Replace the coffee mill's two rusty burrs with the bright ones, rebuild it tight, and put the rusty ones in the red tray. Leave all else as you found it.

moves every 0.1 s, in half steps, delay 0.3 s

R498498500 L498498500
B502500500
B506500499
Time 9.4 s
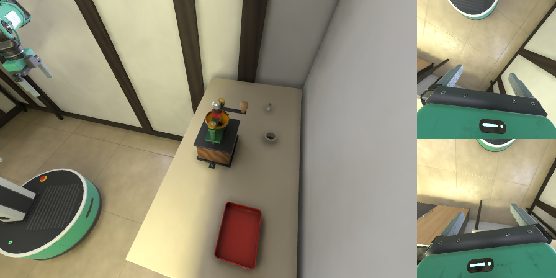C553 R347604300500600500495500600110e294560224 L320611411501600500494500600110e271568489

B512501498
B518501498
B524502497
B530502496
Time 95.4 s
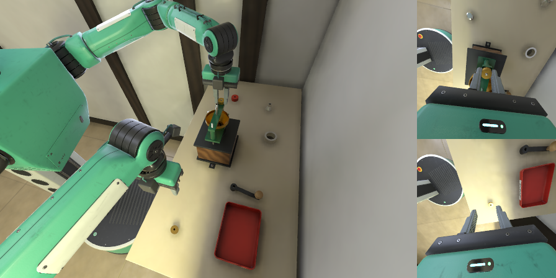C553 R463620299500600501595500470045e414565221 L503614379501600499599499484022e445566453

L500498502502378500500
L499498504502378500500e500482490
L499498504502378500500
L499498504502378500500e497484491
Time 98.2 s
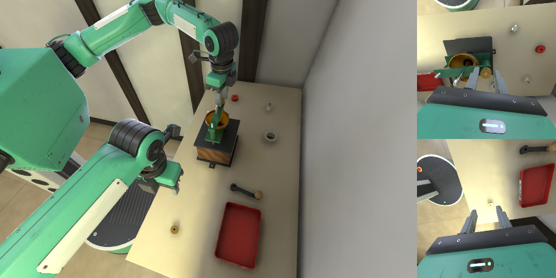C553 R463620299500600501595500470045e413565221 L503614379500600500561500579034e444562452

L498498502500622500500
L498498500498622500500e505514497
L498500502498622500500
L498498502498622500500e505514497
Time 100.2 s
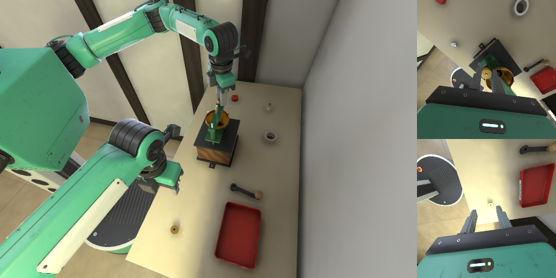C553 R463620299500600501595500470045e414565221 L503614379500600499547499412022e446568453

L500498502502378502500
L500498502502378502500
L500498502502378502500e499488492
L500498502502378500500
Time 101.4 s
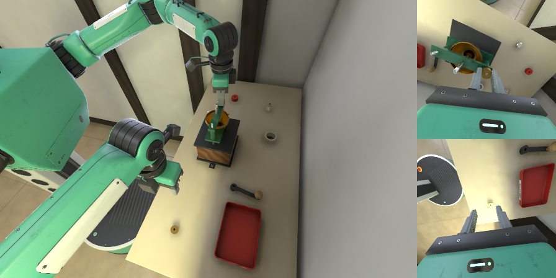C553 R463620299500600501595500470045e414565221 L503614379500600500496500600022e444559451

L499498504502378500500
L499498504502378500500e498480486
L499498504502378502500
L499498504502388502500e497478483
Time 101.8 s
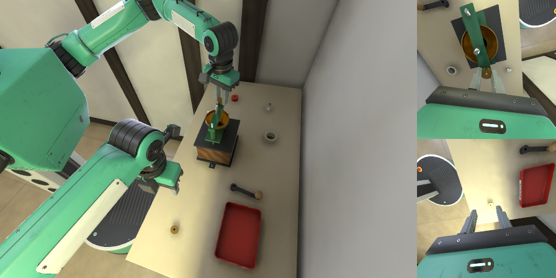C553 R463620299500600501595500470045e414565221 L503614379500600499419501559022e443555451

L499498504502428500500
L499498504502472500500
hold
hold
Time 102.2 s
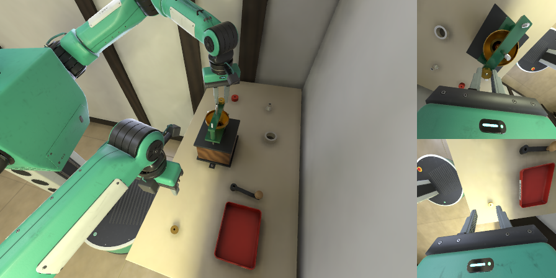C553 R463620299500600501595500470045e414565221 L503614379500600499403500476022e441550449

L498498502500500500500
hold
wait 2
L497498504500550500512
L499498504500600500500e510522502
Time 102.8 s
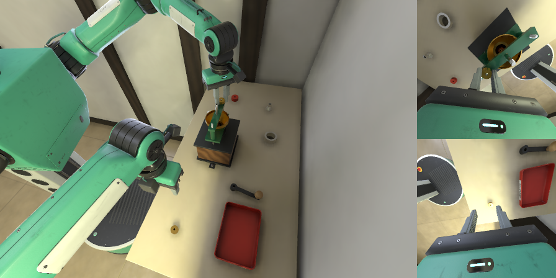C553 R463620299500600501595500470045e414565221 L503614379500600499407500464022e441549449

L499498504500620500500
L498498502500620500500
L496500499500618500500e508524499
L498498500498620500500
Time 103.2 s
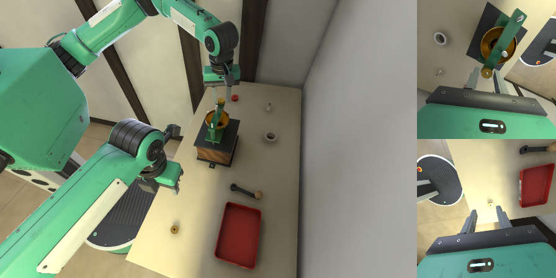C553 R463620299500600501595500470045e414565221 L503614379500600500400500510034e442551449

L498498500498620500500e508520499
L498500502500620500500
L498498502500620500500e507516497
L498498502500620500500
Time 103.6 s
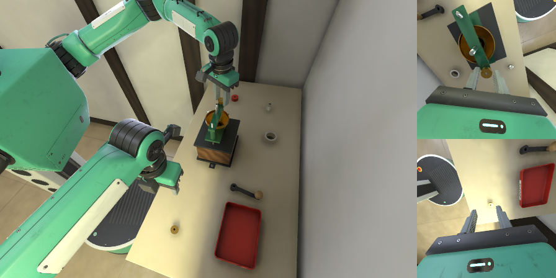C553 R463620299500600501595500470045e413565221 L503614379500600500444500583034e443556451

L498496500498620500500
L498498500498620500500e506520499
L498500502500620500500
L498498502500618500500e507516495
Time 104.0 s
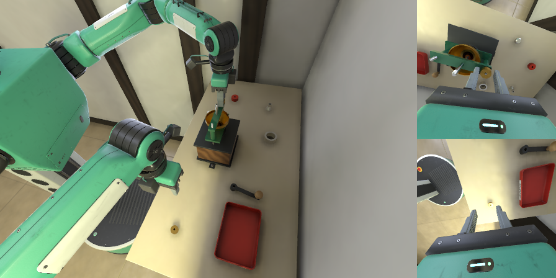C553 R463620299500600501595500470045e413565221 L503614379500600500529500596034e444560451

L498498500500620500500
L498498500498620500500e505514497
L498500502498620500500
L498498502498620500500e505512497
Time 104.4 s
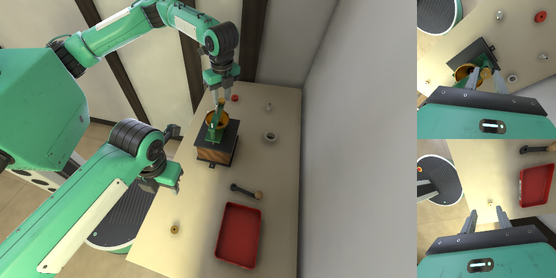C553 R463620299500600501595500470045e413565221 L503614379500600500592500539034e445564452

L496498499500620500500
L496498499500620498500e505512495
L498500500498620500500
L500498502498620500500e505512497
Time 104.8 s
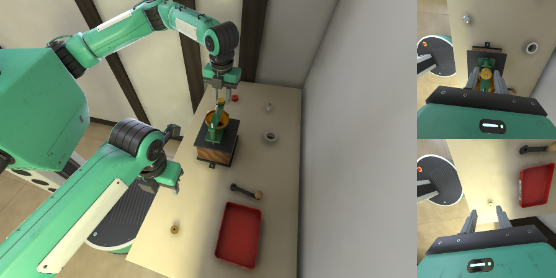C553 R463620299500600501595500470045e413565221 L503614379500600500588500453034e445566452

L498498502498618500500
L496498501498618500500e505510495
L498500502500620500500
L498498500500604498466
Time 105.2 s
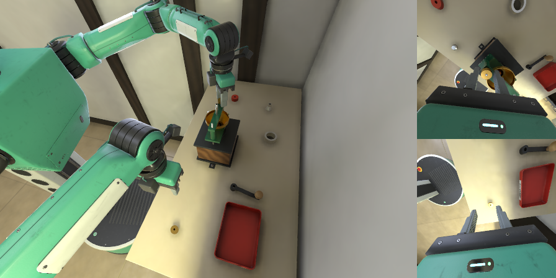C553 R463620299500600501595500470045e413565221 L503614379500600500519500402034e446569452

L498498500498522500500e500498498
L498498502500432500500
L499496504502386500500
L498496502502378500500e498494498
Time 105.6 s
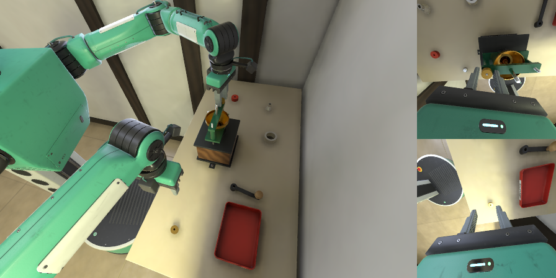C553 R463620299500600501595500470045e413565221 L503614379500600500447500415023e446571452

L498496502502378498500
L498496502502378500500e499488496
L498496502502378500500
L498496502502378500500e499486494
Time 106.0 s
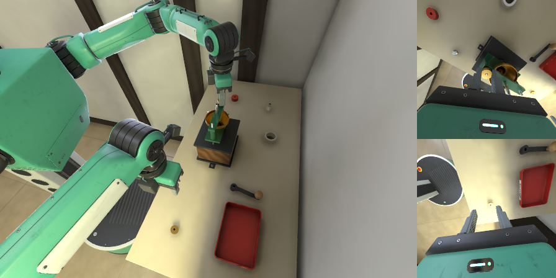C553 R463620299500600501595500470045e413565221 L503614379500600500523500403022e446569452

L500496502502378500500
L500496502502380500500e499488494
L500496502502378500500
L500496502502378502500e500484490
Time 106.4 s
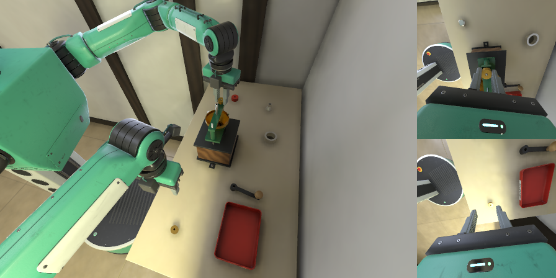C553 R463620299500600501595500470045e414565221 L503614379500600499595499468022e445566453

L500496502502380502500
L500496502502378502500
L500496502502378500500e500486490
L500496502502378500500
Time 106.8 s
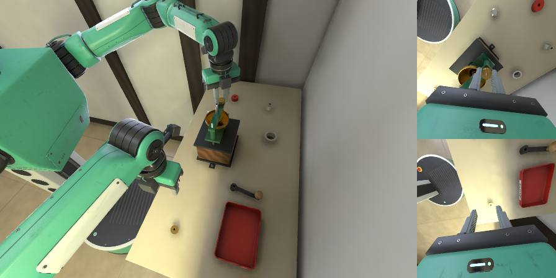C553 R463620299500600501595500470045e414565221 L503614379500600499590500544022e445564452

L500496502502378500500e497482491
L500496502502378500500
L499496504502378500500e497482491
L499496504502378500500
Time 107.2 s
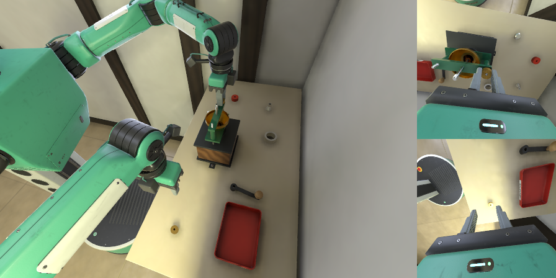C553 R463620299500600501595500470045e414565221 L503614379500600500521500598022e444561452

L499496504502378500500e498480489
L499496504502378500500
L499496504502378500500e496478487
L499496504502380500500
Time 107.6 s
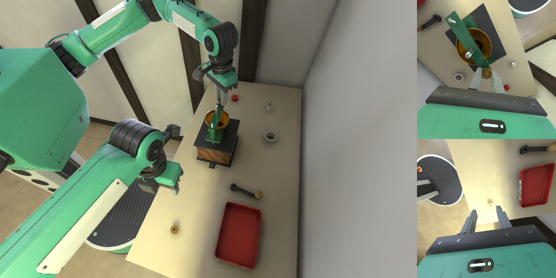C553 R463620299500600501595500470045e414565221 L503614379500600499437501578022e443557451

L499496504504378501500e497478483
L499496504502394502512
L499496504502478500500
L497498504502568500500e507512497
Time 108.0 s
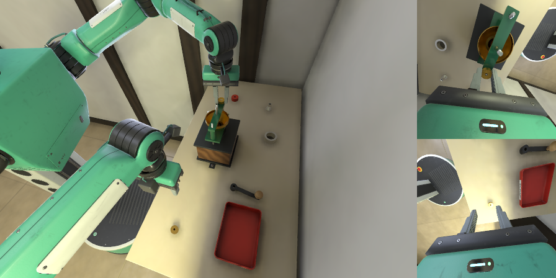C553 R463620299500600501595500470045e413565221 L503614379501600499401500488022e441551449

L498500502500614500500
L498498500500622500500e508524501
L498498500500620500500
L496498499500620500500e508522499
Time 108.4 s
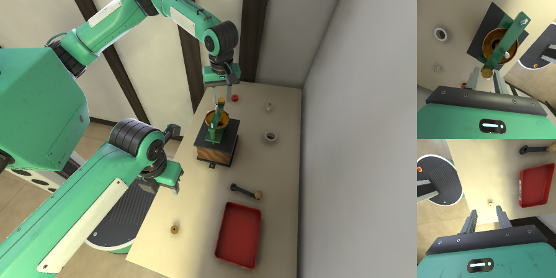C553 R463620299500600501595500470045e414565221 L503614379500600500400500502034e442551449

L498498502498622502500
L498498502498622502500e508520499
L498500502498620500500
L498500502500622498500e506518499
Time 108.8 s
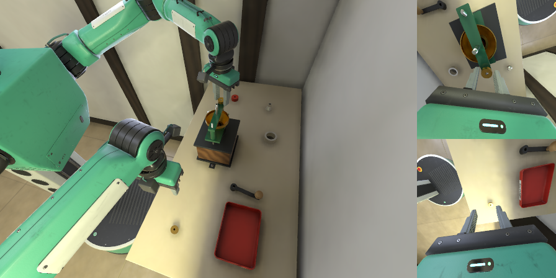C553 R463620299500600501595500470045e414565221 L503614379500600500439500580034e443556451

L498498502500622500500
L498496500500622500500e507520497
L498498500498622500500
L498498502498622500500e504514499
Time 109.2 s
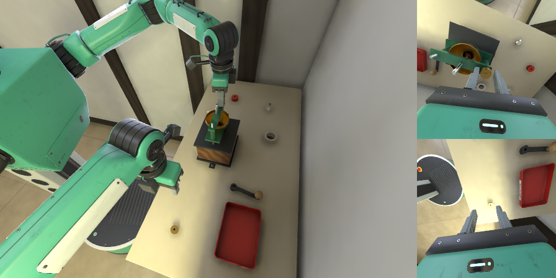C553 R463620299500600501595500470045e413565221 L503614379500600500524500597034e444560452

L498500502500620500500
L498498500500620500500e505514495
L496498499498622500500
L498498502498620500500e504514499
